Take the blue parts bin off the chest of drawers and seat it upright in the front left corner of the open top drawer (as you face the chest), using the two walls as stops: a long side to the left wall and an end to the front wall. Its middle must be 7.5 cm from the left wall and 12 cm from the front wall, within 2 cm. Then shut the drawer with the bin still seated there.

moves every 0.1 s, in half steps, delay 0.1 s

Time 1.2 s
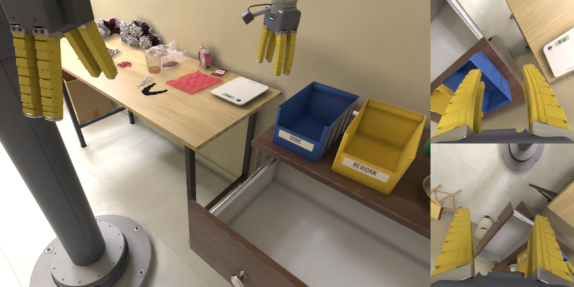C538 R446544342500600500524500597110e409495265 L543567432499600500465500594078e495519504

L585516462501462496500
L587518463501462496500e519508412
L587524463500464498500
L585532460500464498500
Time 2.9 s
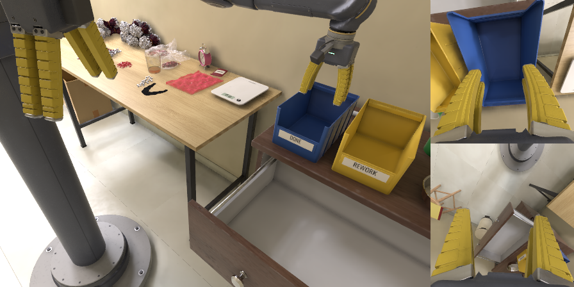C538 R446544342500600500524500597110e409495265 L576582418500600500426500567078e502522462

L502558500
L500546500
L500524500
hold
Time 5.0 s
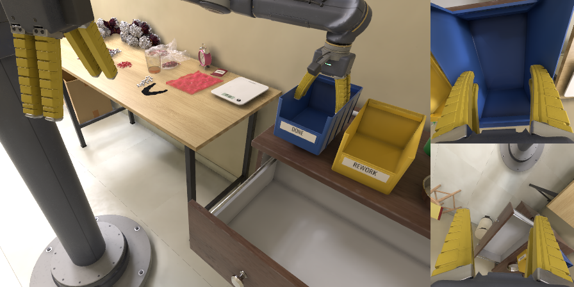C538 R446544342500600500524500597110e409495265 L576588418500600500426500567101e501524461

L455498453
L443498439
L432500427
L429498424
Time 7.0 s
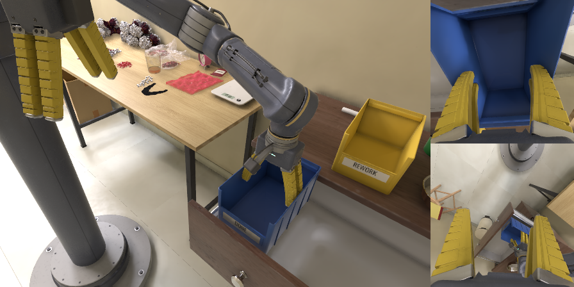C538 R446544342500600500524500597110e409495265 L534619362499600500425499567101e489545434

L499580504
L501578504
L499568504
L497556504
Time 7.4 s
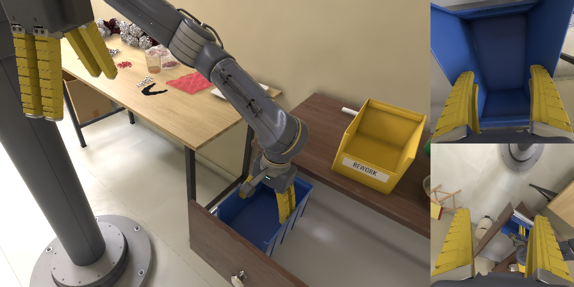C538 R446544342500600500524500597110e409495265 L534636362499600500425499567101e483551427

L491538503
L488518500
L488506500
L484504500
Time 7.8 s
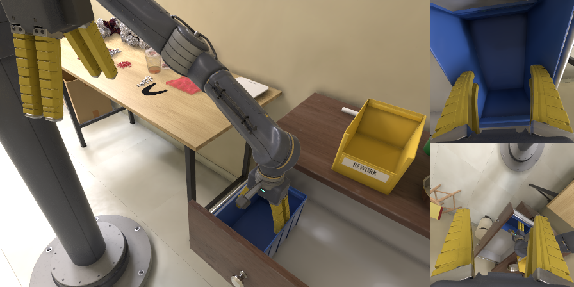C538 R446544342500600500524500597110e409495265 L532645362500600500425500567101e480555423

L482502499
L484502500
L488502498
hold
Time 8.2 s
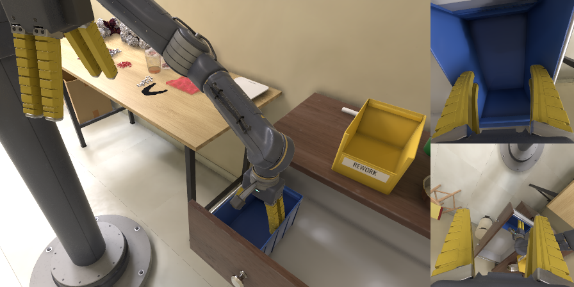C538 R446544342500600500524500597110e409495265 L529645363500600500426500567100e480556427

hold
hold
R509514497505502495492 L497500495498498500474
R519532495508502489473 L496498497
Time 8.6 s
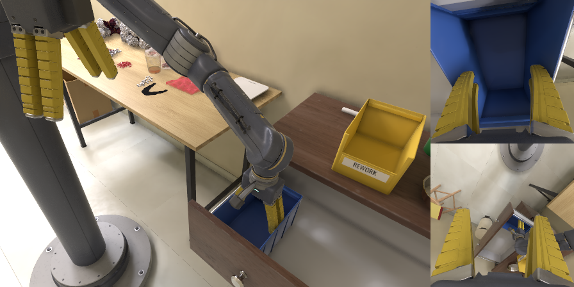C538 R446544342500600500524500597110e409495265 L529645363500600501426499567101e480557427

R534556491515504482500 L498498498
R546572493520506477460
R550582487522508473464 L500498500
R554586488523510471460 L504496503
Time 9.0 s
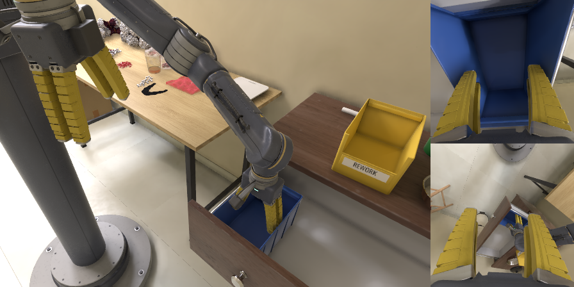C538 R452554341511599510526488596086e403507261 L529645362500600500425500567088e480557428

R554586488523510469469e433608488 L504480503
R555586486523508469462e430608495 L500460500e521482521
R555586486523508469500 L500432500
R554586488523508469481 L500412502
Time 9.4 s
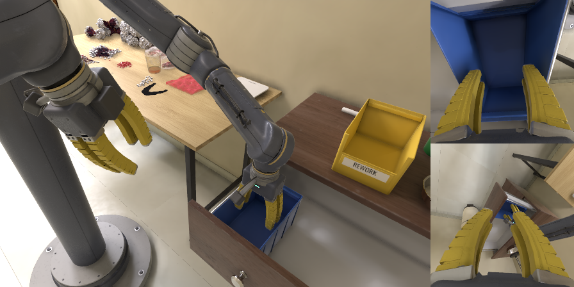C538 R464572339532592524527467590032e390528259 L529641363500600500425500566078e483555431

R554586488523510469500 L500396500
R554588488525510469500 L498392502
R552590488523508469500 L495392509
R550592487523508469500 L489396519502500502510
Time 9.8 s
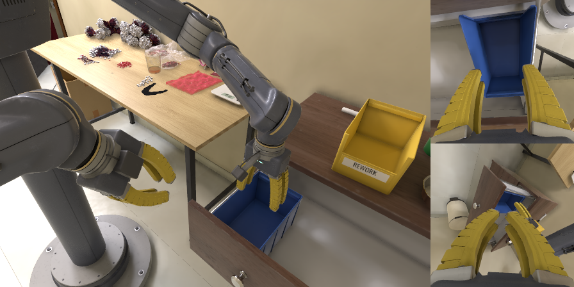C538 R475591336551578537524446581014e377547261 L529620363501600499425501566078e490547439

R544596488520508473500 L479398529
R536600489515508478500 L472402540502500502522
R525604494510506485500 L464412553
R516606498505504491500 L458420560502500502524
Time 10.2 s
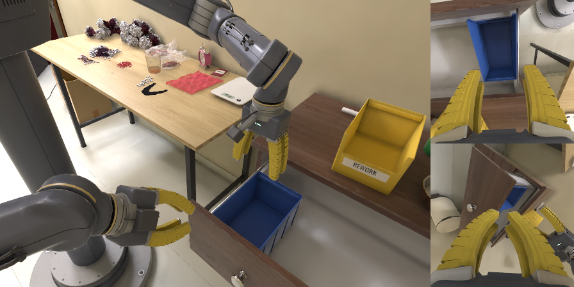C538 R485611334565562544516432571014e370563269 L525598369501600500425501567086e496538451

R510602500503502494500 L454424564
R507594505 L454426566e521428576
R512570512 L456432564e523394572
R517546521 L458440560e519376564
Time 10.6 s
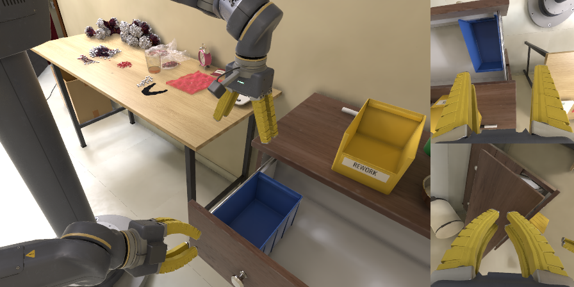C538 R487632334568557545514429569014e371571276 L515582381501600500425501567110e501526467

R524522526 L469454546e512398544
R530508531 L479470529e504434527
R533500533 L490486515e500466512
R536500540
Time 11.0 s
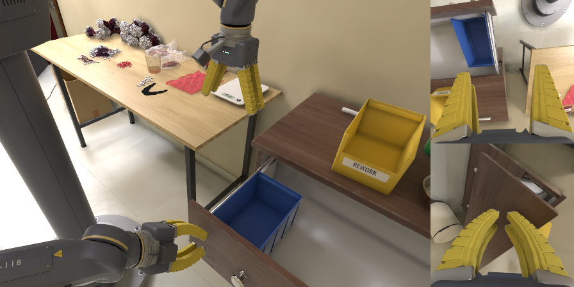C538 R492638339569557545514429569014e377575282 L509572391501600500425501566110e503506477

R552502554
R573502578
R584502588e577528580 L504502501
R584502588e578522585
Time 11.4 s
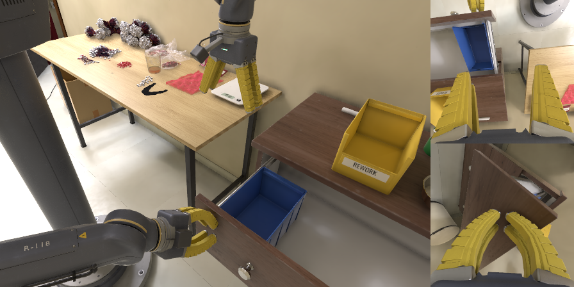C538 R500638348569557545514428568011e384578289 L508571392500600500425500567110e504504477

R582502587 L500500498
R580502585
R580502587
R582502587
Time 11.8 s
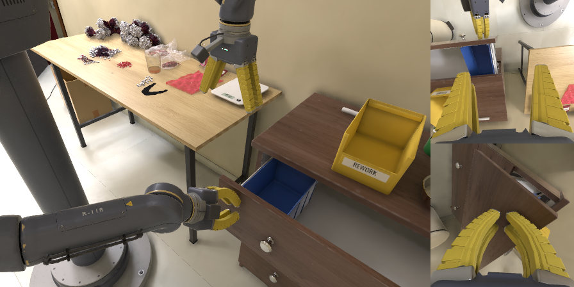C538 R515638365569557545514428569012e398582305 L508571392500600500425500566110e503504477

R582502587
R580502585
R577502582
R571502576
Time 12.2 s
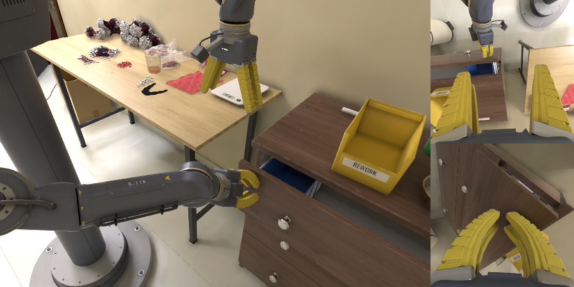C538 R530638382569556545514428568012e414579322 L508571392500600500425500566110e503504477

R557502561
R542502545
R529502533
R524500526
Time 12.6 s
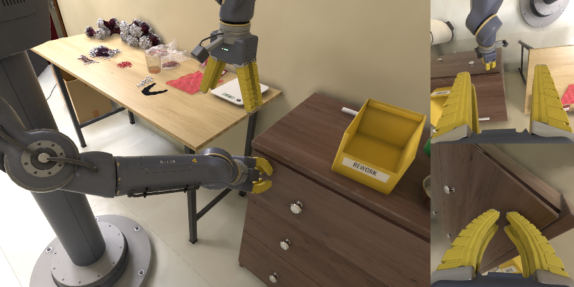C538 R541638394569556545514428568013e425573338 L508571392500600500425500566110e503504477

R517500519 L502502502
hold
hold
R507502507
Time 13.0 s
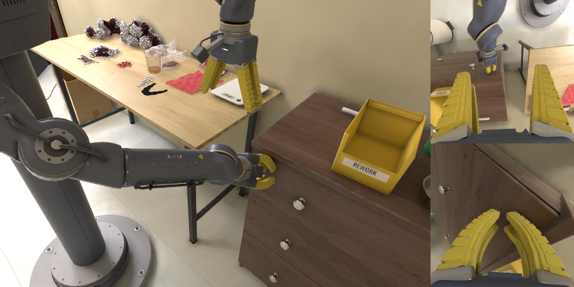C538 R543638396569557545514428568012e428572342 L508572392500600500425500566110e503504477

hold
hold
hold
R511502510
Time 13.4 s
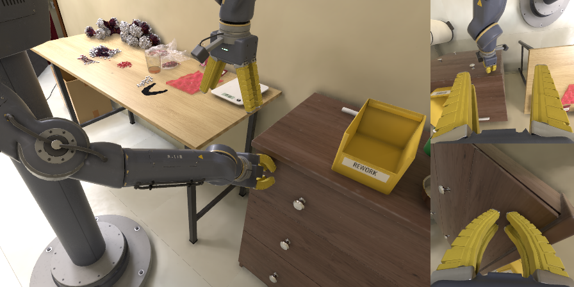C538 R543638396569557545514428568012e428572342 L508572392500600500425500567110e503504477

R514502514
R516502517 L502500500
R516502517
R518502517
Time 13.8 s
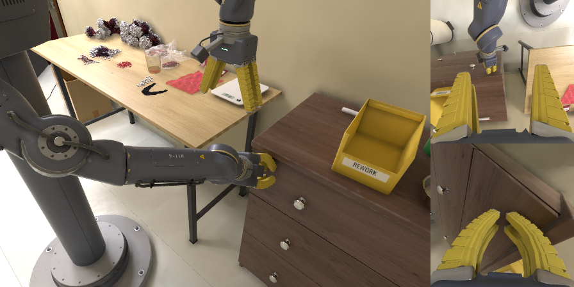C538 R544638397569556546514428568011e428571344 L508571392500600500425500567110e503504477

R500502498
L502502500
hold
R505500507500500502500
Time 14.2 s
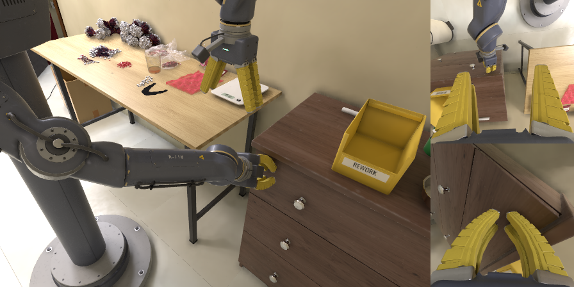C538 R543638397569556545514428568012e428571342 L508571392500600500425500566110e503504478

L502500500
hold
R498498500498500502540
R489496490498500502540 L500502500
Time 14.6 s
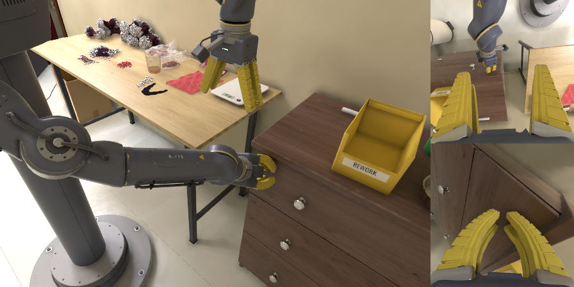C538 R543638397569556545514428568013e428571343 L508571392500600500425500567110e503504477

R476492474500500502540
R461488454500500502540
R450476444500500500540e447526411
R448462444500498500540e441522410
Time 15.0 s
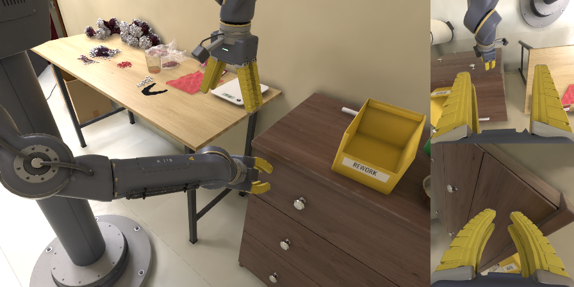C538 R538636390569558544515429569034e424574333 L508572392500600500425500567110e503504478

R451454448500498500540e448512417
R458450455500500500540
R467456467502500500540
R477468476502498500529
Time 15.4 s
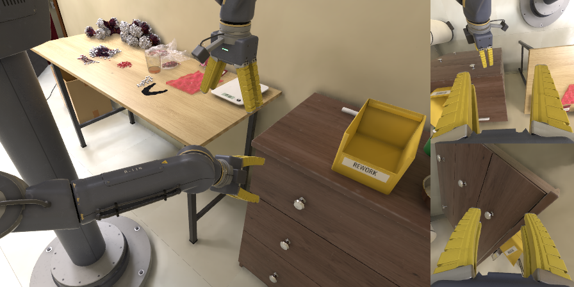C538 R528626379569558544515430569088e413577316 L508572392500600500425500567110e503504478

R488482486
hold
hold
hold
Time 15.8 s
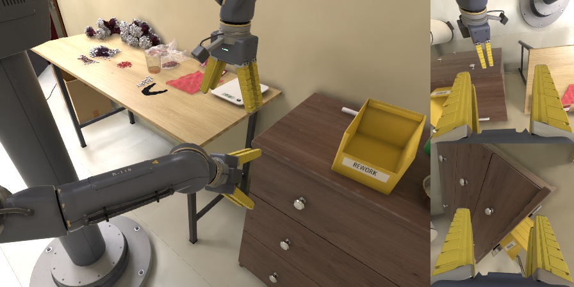C538 R526623377568558545514429569110e410576310 L508572392500600500425500566110e503504477

hold
hold
hold
hold
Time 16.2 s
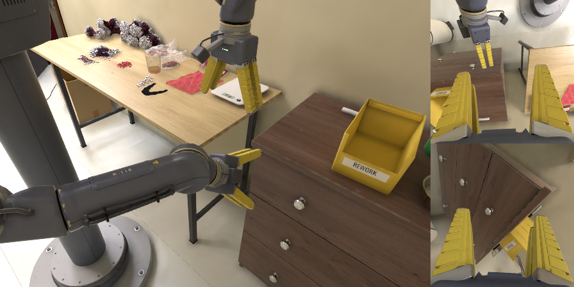C538 R526623377568557545514429569110e410576310 L508572392500600500425500566110e503504477

hold
hold
hold
hold
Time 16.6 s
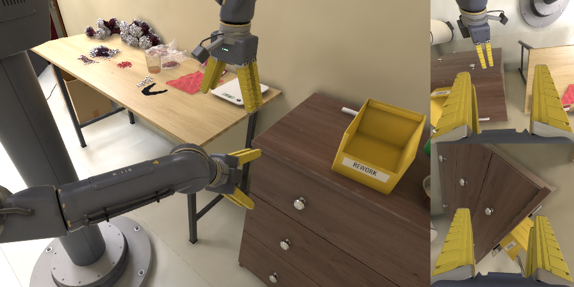C538 R526623377568557545514429569110e410576310 L508572392500600500425500567110e503504477

done
